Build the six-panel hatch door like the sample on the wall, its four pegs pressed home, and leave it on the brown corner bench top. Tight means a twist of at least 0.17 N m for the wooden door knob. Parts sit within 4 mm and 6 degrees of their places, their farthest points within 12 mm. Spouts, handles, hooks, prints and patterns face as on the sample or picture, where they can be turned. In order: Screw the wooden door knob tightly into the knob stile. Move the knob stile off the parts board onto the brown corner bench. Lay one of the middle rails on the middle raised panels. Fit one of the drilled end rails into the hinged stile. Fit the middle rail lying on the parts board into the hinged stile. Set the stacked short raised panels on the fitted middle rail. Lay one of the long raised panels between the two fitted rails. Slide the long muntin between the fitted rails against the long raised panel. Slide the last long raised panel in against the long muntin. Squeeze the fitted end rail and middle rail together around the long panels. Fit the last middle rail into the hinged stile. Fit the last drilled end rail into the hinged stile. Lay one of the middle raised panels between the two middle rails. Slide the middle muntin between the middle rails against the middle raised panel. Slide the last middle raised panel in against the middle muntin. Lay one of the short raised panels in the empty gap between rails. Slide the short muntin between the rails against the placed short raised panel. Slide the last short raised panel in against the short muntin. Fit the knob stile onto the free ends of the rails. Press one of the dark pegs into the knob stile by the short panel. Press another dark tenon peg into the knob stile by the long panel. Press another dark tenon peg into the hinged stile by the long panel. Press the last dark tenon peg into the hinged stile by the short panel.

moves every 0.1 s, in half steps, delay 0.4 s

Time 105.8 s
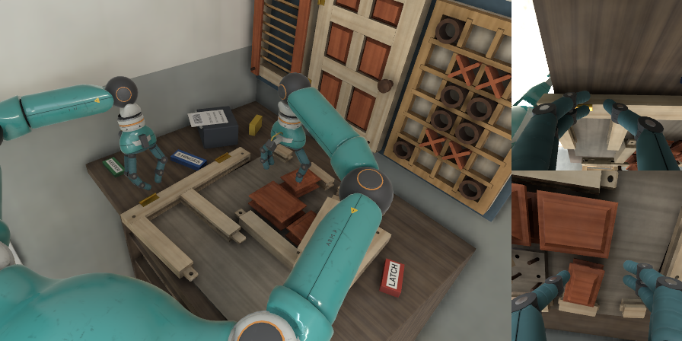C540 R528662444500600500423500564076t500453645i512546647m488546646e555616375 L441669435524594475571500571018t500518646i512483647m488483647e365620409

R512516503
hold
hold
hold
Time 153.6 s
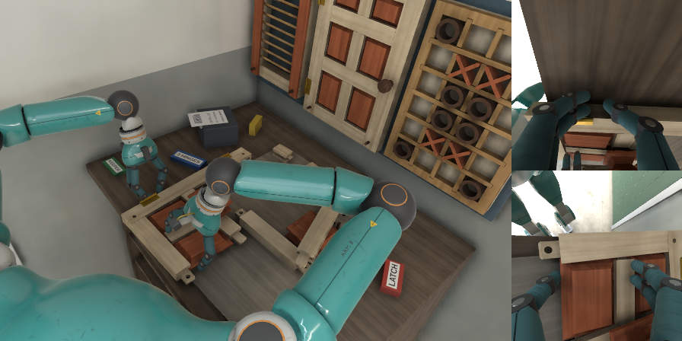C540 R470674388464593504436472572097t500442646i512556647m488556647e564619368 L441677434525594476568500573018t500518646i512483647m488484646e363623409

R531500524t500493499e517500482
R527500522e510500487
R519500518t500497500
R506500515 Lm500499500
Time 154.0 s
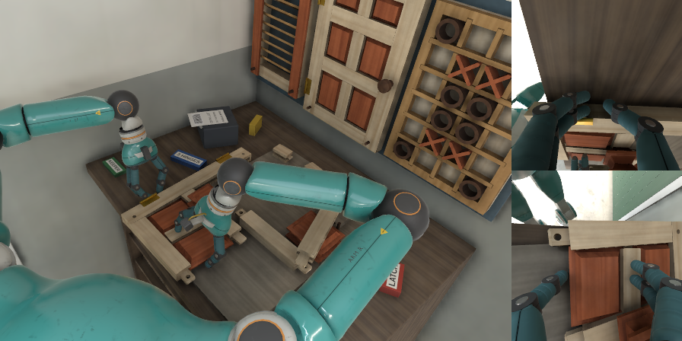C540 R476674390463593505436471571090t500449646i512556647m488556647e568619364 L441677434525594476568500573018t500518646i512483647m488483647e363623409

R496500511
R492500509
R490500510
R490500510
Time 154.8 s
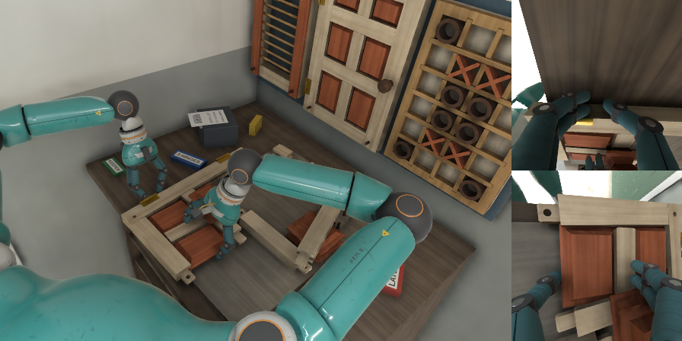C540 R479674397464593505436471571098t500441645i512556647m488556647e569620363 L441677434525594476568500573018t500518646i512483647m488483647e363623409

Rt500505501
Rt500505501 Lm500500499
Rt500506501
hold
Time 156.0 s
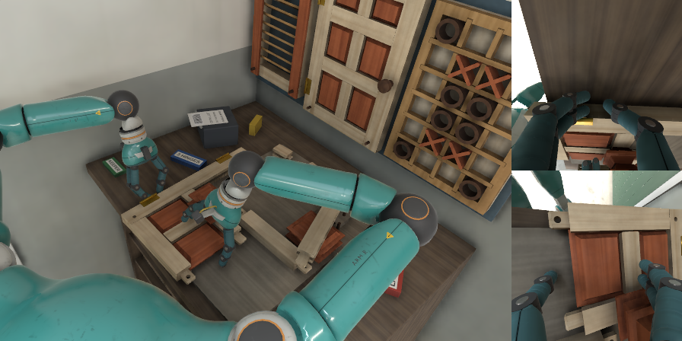C540 R481672391464593505436471571124t500430646i512571647m488571647e571619361 L441677434525594476568500573018t500518646i512483647m488483647e363623409

R503504500509440488500
R501504502510440487500
R500504500509440488500
R500504500509438488500
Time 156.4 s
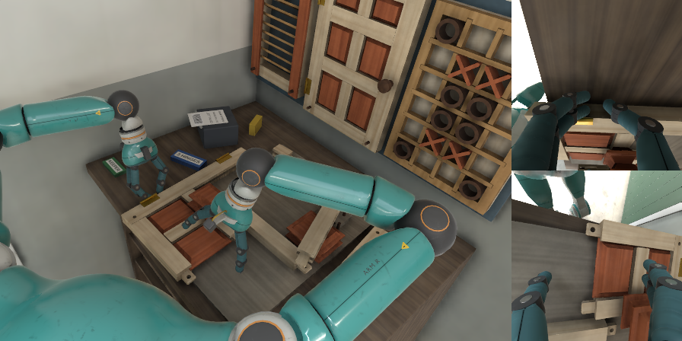C540 R486666384467595501420472552126t500425646i512574647m488574647e575616355 L441677434525594476568500573018t500518646i512483647m488483647e363623409

R500504500510438487500
R500504500510440487500e475494524
R500502500510440487500
R500504500510438487500
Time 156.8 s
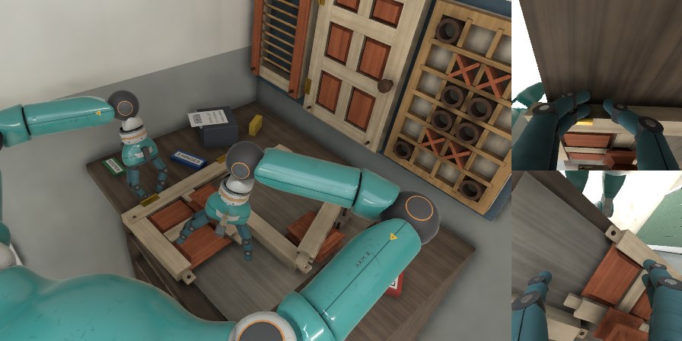C540 R486667383477597495403478509126t500425646i512574647m488574647e571617361 L441677434525594476568500573018t500518646i512483647m488483647e363624409

R500504500509440488500
R502504499507446490500
R502504499508454491500
R500502500507466492500
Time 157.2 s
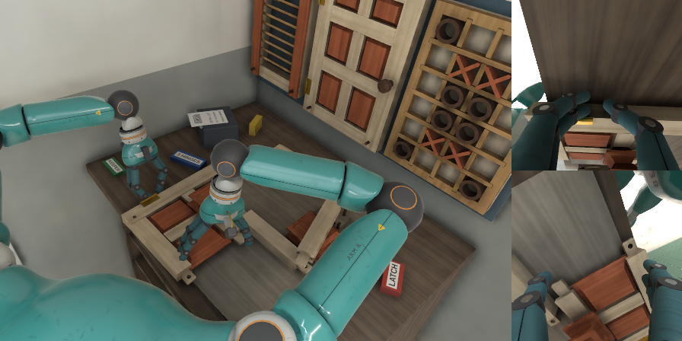C540 R487668383489599495408488462126t500425646i512574647m488574647e565616366 L441677434525594476568500573018t500518646i512483647m488483647e363623409

R500500500504480495500
R499500498502490499500
hold
hold
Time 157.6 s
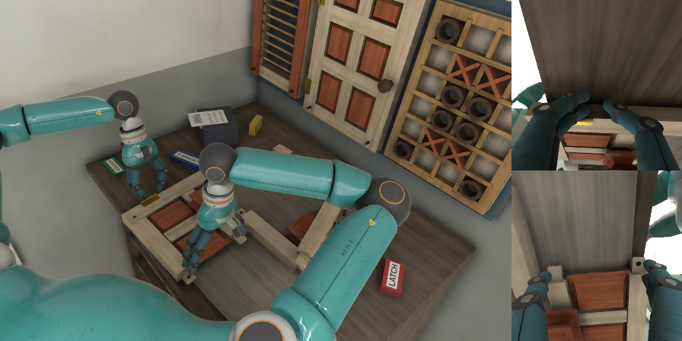C540 R487669383498600499429498429126t500425646i512574647m488574647e562618370 L441677434525594476568500573018t500518646i512483647m488483647e363623409

hold
Rt500498499i500502499m500502499
Rt500490494i500510495m500510495
Rt500481487i500520488m500520488
Rt500477483i500525484m500525484
Rt500481485i500520486m500520486
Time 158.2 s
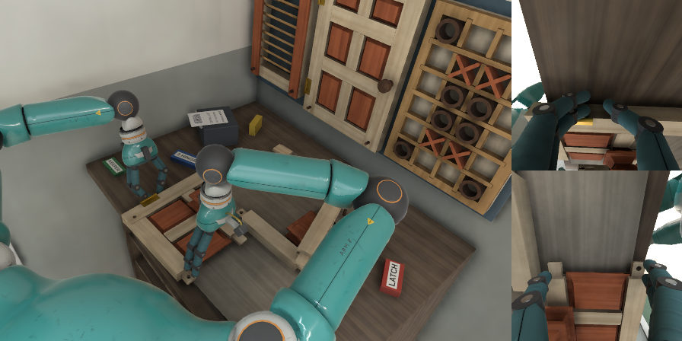C540 R487669383500600500434500425126t500425646i512574647m488574647e561618371 L441677434525594476568500573018t500518646i512483647m488483647e363623409

hold
hold
Ri500502498m500502498
hold
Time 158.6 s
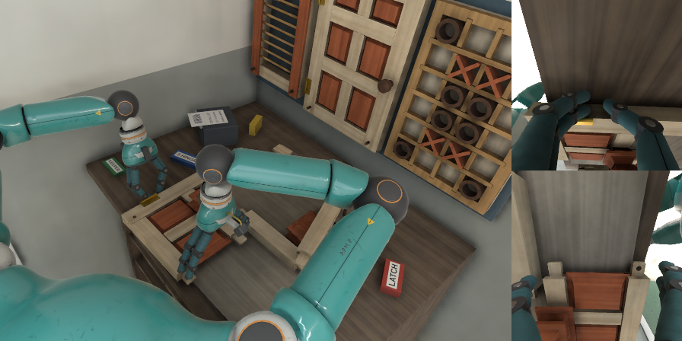C540 R487669383500600500434500425126t500406633i512594635m488594635e561618371 L441677434525594476568500573018t500518646i512483647m488483647e363623409

R500514500e502500499
R500536500
R500546500
R500546500
R500538500
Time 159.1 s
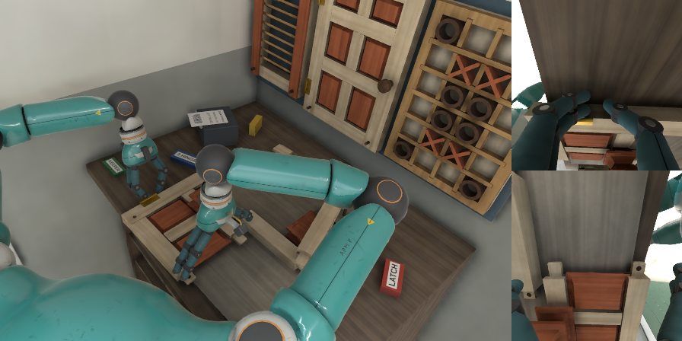C540 R487669383500600500434500425126t500398626i512602629m488602629e561618371 L441677434525594476568500573018t500518646i512483647m488483647e363623409

R499528498
R499518498
hold
hold
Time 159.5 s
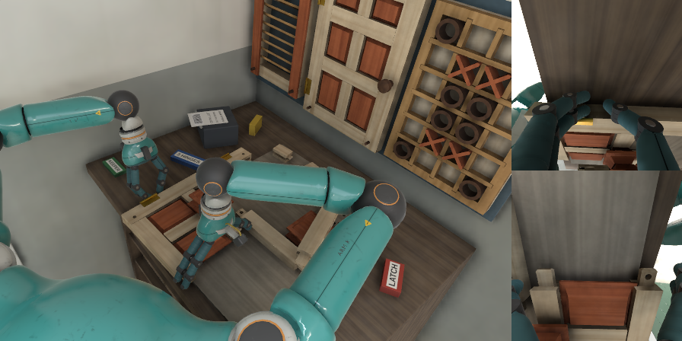C540 R487678383500600500434500425126t500398626i512602629m488602629e561622371 L441677434525594476568500573018t500518646i512483647m488483647e363624409

Rt500501501i500499501m500499501
R501500502t500509508i500489506m500489506
Rt500512510i500487508m500487508
R501500502t500512510i500487508m500487508
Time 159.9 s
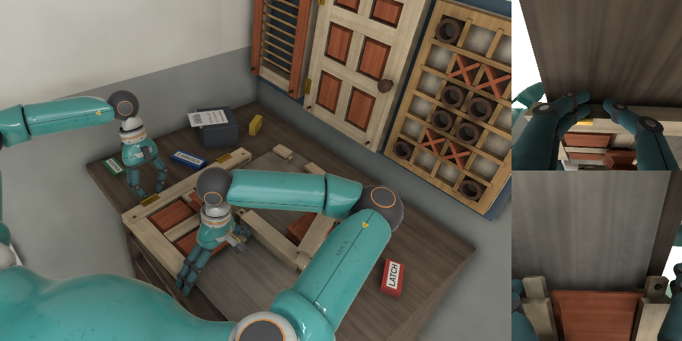C540 R487682383500600500434500425126t500398626i512602629m488602629e561624372 L441677434525594476568500573018t500518646i512483647m488483647e363624409

Rt500503501i500502499m500502499
Rt500504502i500502500m500501500
Rt500508504i500498502m500496503
Rt500513508i500492505m500491506 Lm500500499
hold
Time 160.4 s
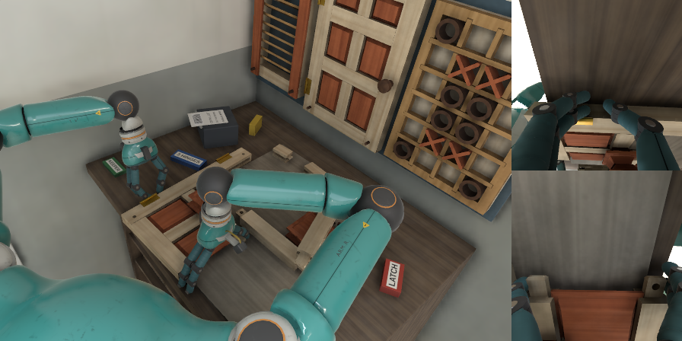C540 R487682383500600501434500425126t500405633i512591636m488593634e561624372 L441677434525594476568500573018t500518646i512483647m488483647e363624409

Rt500516509i500490504m500486507 Lm500499499
Ri500492503m500485508 Lm500499500
hold
Ri500496501m500485508
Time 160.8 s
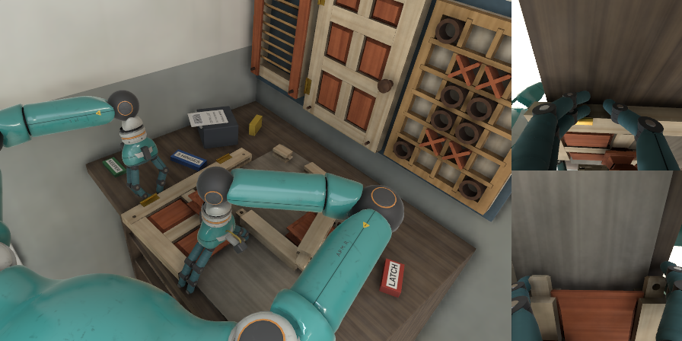C540 R487682383500600500434500425126t500409634i512590637m488594634e561624372 L441677434525594476568500573018t500518646i512483647m488483647e363624409

Rm500484508
hold
hold
Ri500498501 Lm500500501
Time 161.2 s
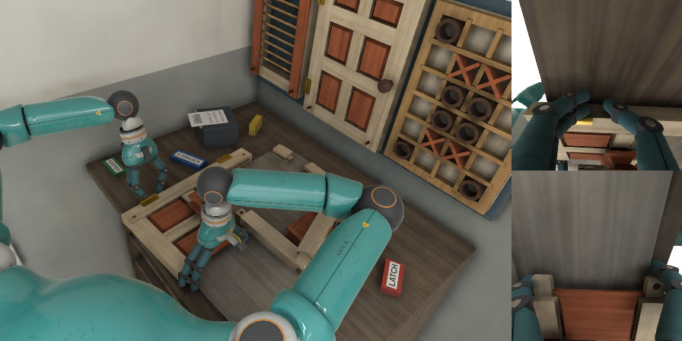C540 R487682383500600501434501425126t500411636i512580641m488593634e561624372 L441677434525594476568500573018t500518646i512483647m488483646e363624409

Rt500513507
hold
hold
Ri500497501
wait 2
Rt500512506
Rt500502502i500508497m500493505
Ri500510497m500492506
Rt500503503i500510496m500491507
Rt500505504i500503499m500489507
R503502500t500506504i500499500m500488507 Lm500500499
Rt500507505m500486508
R501504502t500508505m500485508
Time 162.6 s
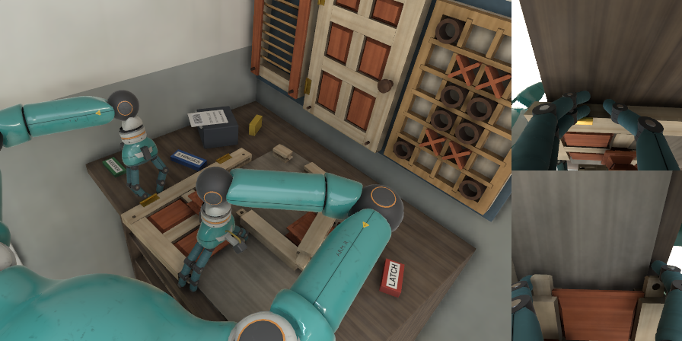C540 R487682383500600501434501425126t500408635i512585639m488593634e561624372 L441677434525594476568500573018t500518646i512483647m488483647e363624409

Rt500509505m500484508
Rt500509505m500483509
Rt500510506m500482510 Lm500500501
Rt500510506m500481510
Rt500508505i500503498m500483509
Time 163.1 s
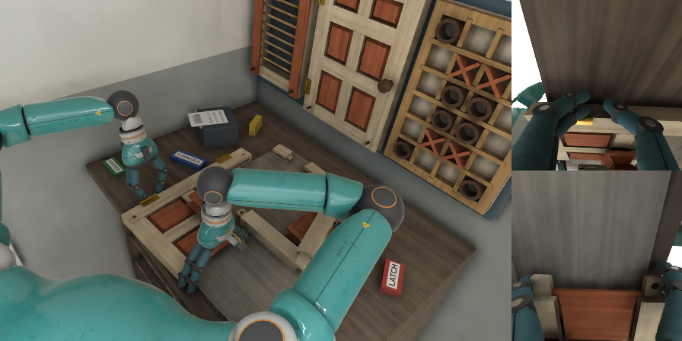C540 R487682383500600501434500425126t500409635i512587638m488592635e561624372 L441677434525594476568500573018t500518646i512483647m488483646e363624409

Rt500500498i500510493m500491505
R501502502t500499498i500510494m500493505
R501490502t500498497m500494504
R501472502t500498498i500503498m500495503
R500452500t500498498m500497502
R500438500t500497498m500500499
R500442500t500497498m500507496e496460491
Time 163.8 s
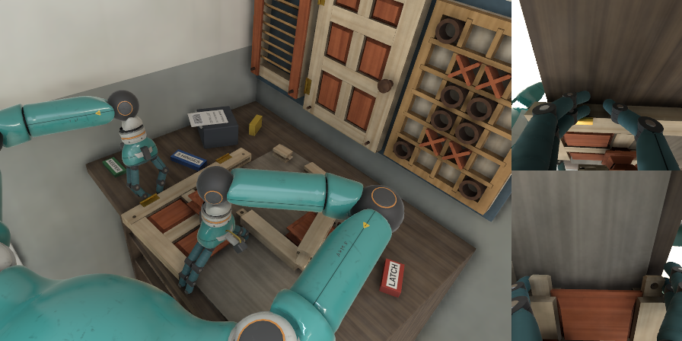C540 R487681383500600500434500425126t500407633i512596633m488592636e561624372 L441677434525594476568500573018t500518646i512483647m488483647e363624409

R500458500m500508494e495470494
R500476500m500508495
R500490500
hold
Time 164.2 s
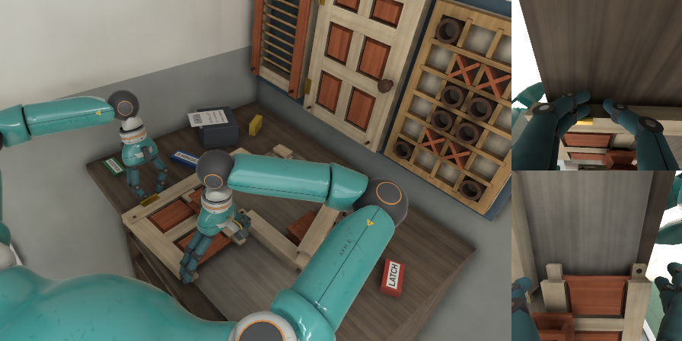C540 R487670384499600501434500425126t500404631i512597632m488588638e561619371 L441677434525594476568500573018t500518646i512483647m488483647e363624409

hold
hold
Rt500501501i500499501m500498501
Rt500506506i500493506m500492506
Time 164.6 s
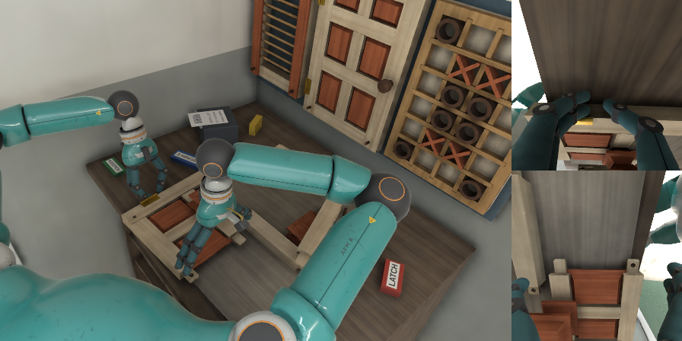C540 R487666383500600500434500425126t500403630i512597632m488597632e561615370 L441677434525594476568500573018t500518646i512483647m488483647e363623409

Rt500514512i500485511m500484511
Rt500519514i500480513m500480513
Rt500517511i500482510m500483510
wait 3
R500498500
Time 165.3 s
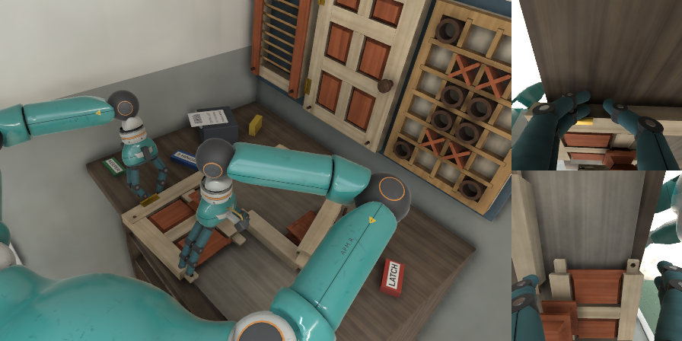C540 R487666383500600500434500425126t500414640i512585641m488585641e561615370 L441677434525594476568500573018t500518646i512483647m488483647e363623409

R500486500 L497500502
R500474500 L495496506
R500468500 L499478508
R500468500 L510460510502498499500
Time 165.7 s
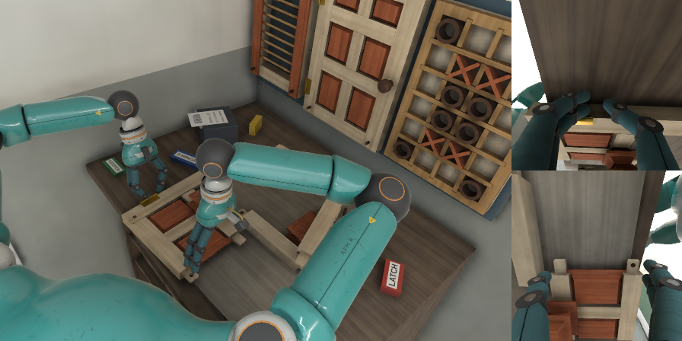C540 R487666383500600500434500425126t500425646i512574646m488575646e561615370 L441677434525594476568500573018t500518646i512483647m488483647e363623409

R500480500 L538458527506494498500
L565466546513490498500
L580482557519488498500
L586492561520486497500
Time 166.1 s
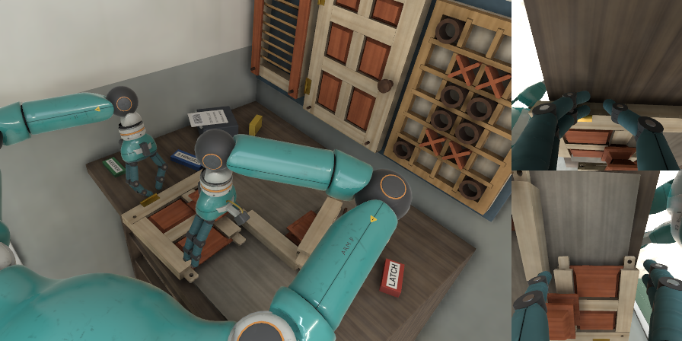C540 R487660383500600500434500425126t500425646i512574646m488575647e560613369 L441673435525594476568500573018t500518646i512483647m488483647e364623409

L583498560520486497500
L576500555519488498500e573490510
L558500541514490499500
L539500528509494498500
